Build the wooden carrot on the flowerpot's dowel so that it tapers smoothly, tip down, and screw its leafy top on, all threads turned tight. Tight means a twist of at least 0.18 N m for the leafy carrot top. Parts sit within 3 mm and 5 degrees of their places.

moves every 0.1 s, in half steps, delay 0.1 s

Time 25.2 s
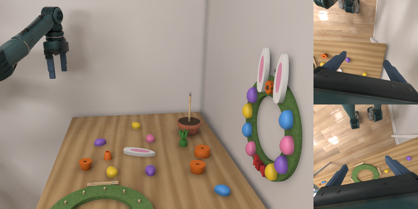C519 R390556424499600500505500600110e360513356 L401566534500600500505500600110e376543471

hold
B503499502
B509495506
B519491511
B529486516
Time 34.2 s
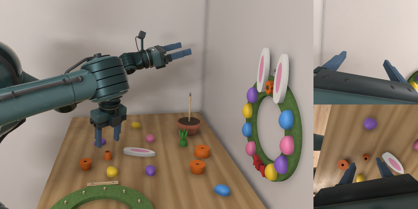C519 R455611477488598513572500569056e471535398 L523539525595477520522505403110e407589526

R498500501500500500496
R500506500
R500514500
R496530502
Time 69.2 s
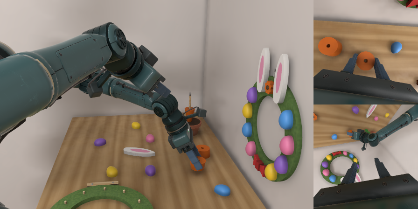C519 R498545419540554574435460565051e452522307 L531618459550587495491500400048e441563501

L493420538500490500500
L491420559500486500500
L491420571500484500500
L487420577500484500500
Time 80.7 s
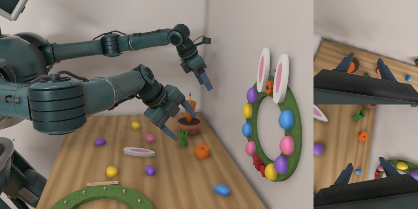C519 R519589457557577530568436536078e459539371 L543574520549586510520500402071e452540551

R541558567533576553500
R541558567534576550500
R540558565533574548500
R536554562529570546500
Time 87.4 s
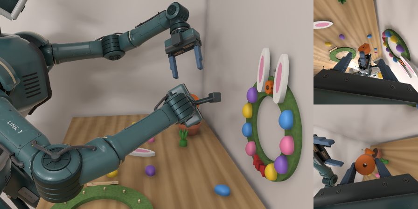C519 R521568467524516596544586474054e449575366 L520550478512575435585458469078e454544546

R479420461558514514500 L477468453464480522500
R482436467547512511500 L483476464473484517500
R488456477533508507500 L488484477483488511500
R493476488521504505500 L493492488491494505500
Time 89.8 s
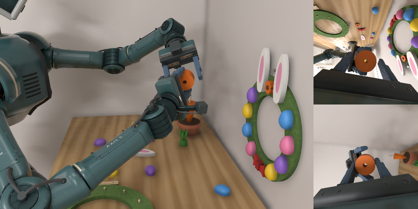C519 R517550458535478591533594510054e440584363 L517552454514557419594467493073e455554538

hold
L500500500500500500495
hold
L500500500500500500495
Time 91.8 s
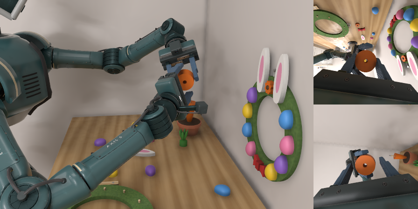C519 R517550457535478591533594510078e440584363 L517552455514558419594467493055e455554539

R497502495 L501504552514502497500e496482530
R495502491 L503512564528504496500
R496502488 L503526569545506494500
R494504485 L503532569555506493500
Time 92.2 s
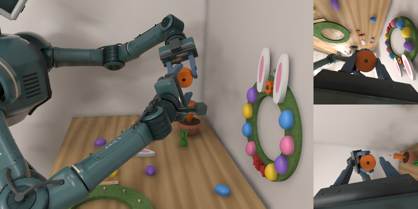C519 R516551456535478591533594510078e439585363 L518553465514566426594467488055e454550544

R493504483 L504532571559508491500
R492504481 L506532574559508491500
R492504481 L507532576559508491500
R492504481 L505532581560508493500
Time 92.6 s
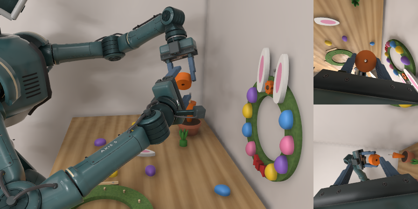C519 R514552452535478591533594510078e436585360 L519561483516591463590471467055e454540544

R492506481 L505534586560508493500e496472505
R493504483 L506534592559506491500
R494504485 L508534598559506491500
R496502488 L508532598557508492500
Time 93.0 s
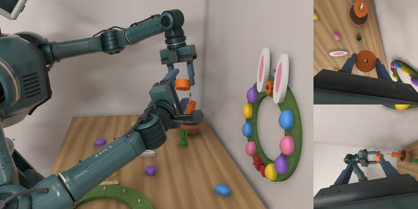C519 R513553449535478591533594510078e433585358 L520567499521598499587481454055e453536545

R497502490 L508530591555508493500
R498502492 L507524576545506494500
R497502495 L505516552529504495500
L501508531517502498500
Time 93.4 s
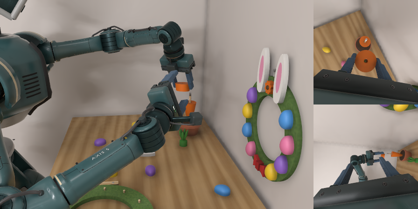C519 R512553447535478591533594510078e432586357 L522574518527590535583497445055e452536549

hold
L500500500502500499500
hold
hold
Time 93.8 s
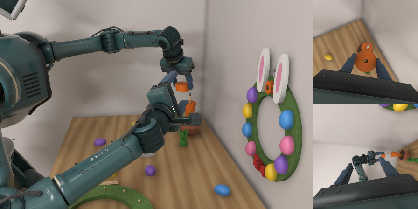C519 R512553446535478591533594510078e431586357 L522575522528586542583500444055e452536550

L500500500
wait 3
L503502505
L509502513
L518504524
L527504533
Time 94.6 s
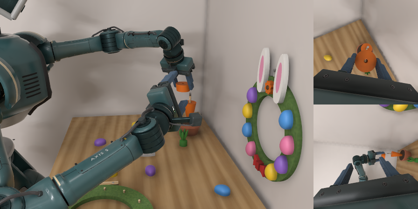C519 R512553446535478591533594510078e432586357 L523575524528586542583500444055e452536550

L530506538
L530508538
L520514525
L509518513
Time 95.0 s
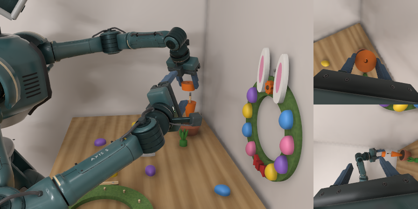C519 R512553446535478591533594510078e432586357 L529577532528587541583500444055e452538550

L502518504502500499500e499502503
L501516502
L502510499
L500508500
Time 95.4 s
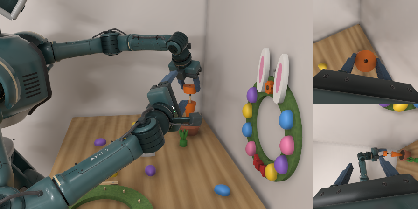C519 R512553446535478591533594510078e431586357 L530580533528586542583500444055e452538551

hold
hold
hold
L500506500
L500514500
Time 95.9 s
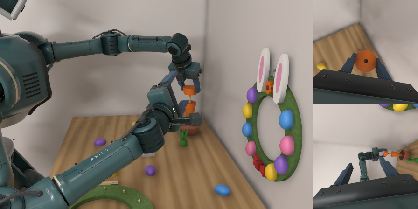C519 R512553446535478591533594510078e431586357 L530581533528586542583500444055e452539551

L500528500
L500536500
L500532500
L500524500
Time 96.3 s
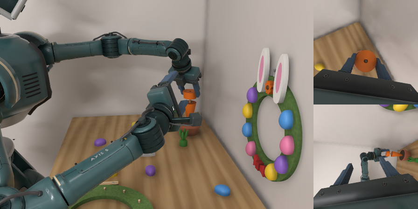C519 R512553446535478591533594510078e431586357 L530587533528586542583500444055e452542551

L500512500
L500506500
hold
hold
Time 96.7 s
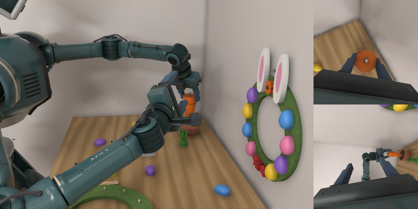C519 R512553446535478591533594510078e431586357 L530590533528586542583500444055e452543551

L500500500
hold
L500500500500500500523
hold
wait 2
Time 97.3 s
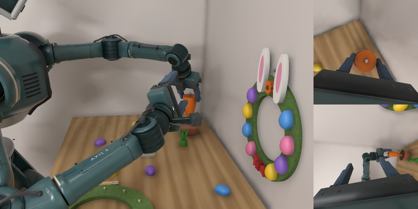C519 R512553446535478591533594510078e432586357 L530590533528586542583500444065e452543551

hold
hold
L499498498
L493490492
L487478480
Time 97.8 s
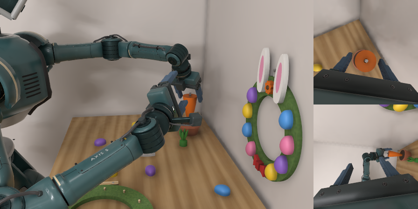C519 R512553446535478591533594510078e431586357 L530590532528586542583500444078e452543551

L476456463
L468446449497496499495
L469472446488474499500
L478514451478450501495
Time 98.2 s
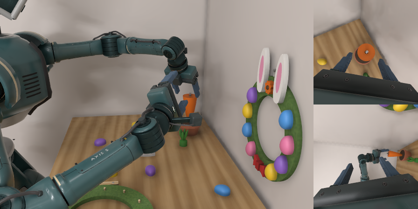C519 R512553446535478591533594510078e431586357 L524581524528587541585499447073e453539549

L487548455469430501500e514524454
L492564456463420499495
L495570457461416499500
L495572457461418499495
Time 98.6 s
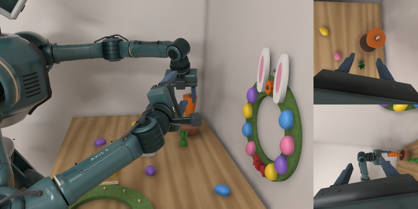C519 R512553446535478591533594510078e431585357 L522589515511594532599492489063e455544541

L498568458462420498500
L500560462468428499497
L499544469475446500500
L498526480484466500500
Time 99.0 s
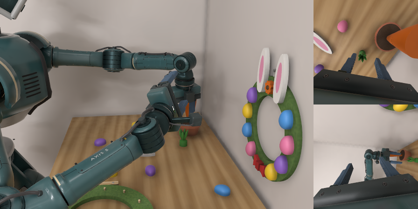C519 R512553446535478591533594510078e431585357 L521604507500600508588496548055e455554538

L501512493492482498500
hold
L500500500500500500500
hold
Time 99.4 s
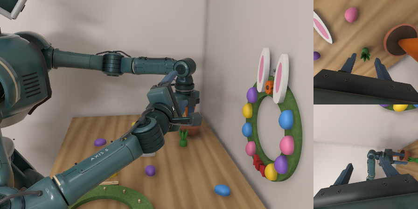C519 R512553446535478591533594510078e431585357 L521607504500600500579500562055e455557539

L500500500
L504510498500502500500
L504524495500504500500
L502544495
L501558497
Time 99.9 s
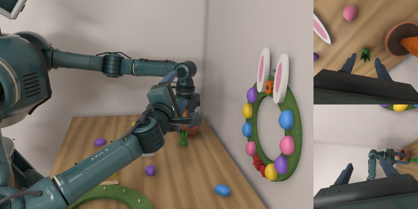C519 R512553446535478591533594510078e431585357 L522612503500600500580500560055e455559537

L500560500e498520492
L500550500
L500534500
L500520500
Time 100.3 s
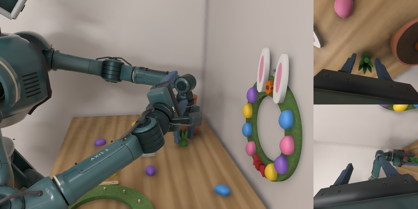C519 R512553446535478591533594510078e431585357 L522623503500600500580500560055e454563535

hold
L500502500
hold
hold
L500500500500500500495
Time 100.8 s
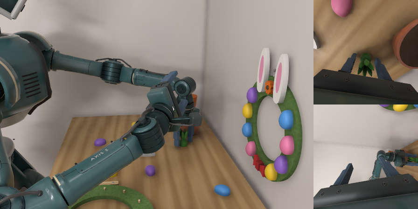C519 R512553446535478591533594510078e431585357 L522624503500600500580500560055e454564535

hold
L500500500500500500495
hold
L500500500500500500495
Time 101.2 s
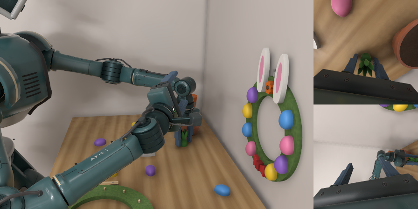C519 R512553446535478591533594510078e431585357 L522624503500600500580500560045e454564535

hold
L500500500500500500495
hold
L500500500500500500495
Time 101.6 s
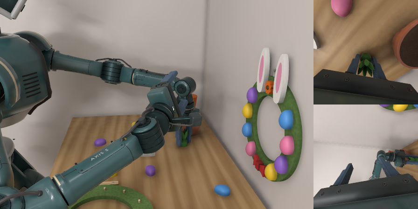C519 R512553446535478591533594510078e431585357 L522624503500600500580500560035e454564535

hold
L500500500500500500495
hold
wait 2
R500504504498500496532 L500492500
